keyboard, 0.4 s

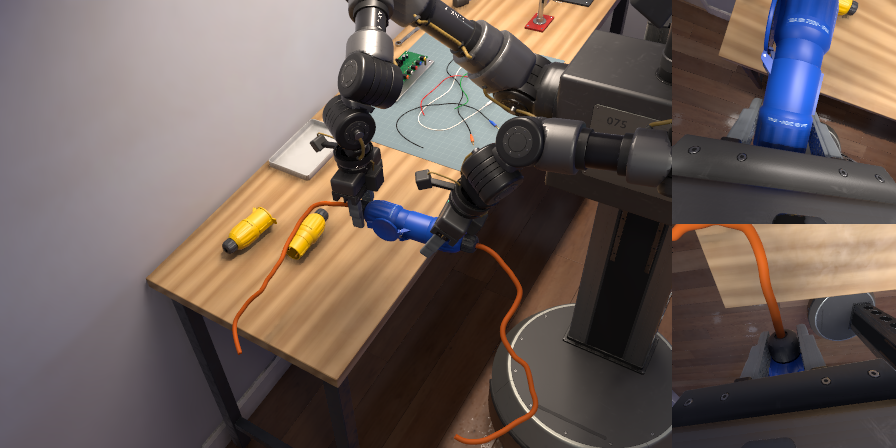R -44 926 930, 4 100 -4, 46 2 89, 33. L 81 937 865, -41 89 21, 46 0 89, 54. Camera 1191, -7 71 70, 99 10 0

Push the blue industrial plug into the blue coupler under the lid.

R> x32 L> x10
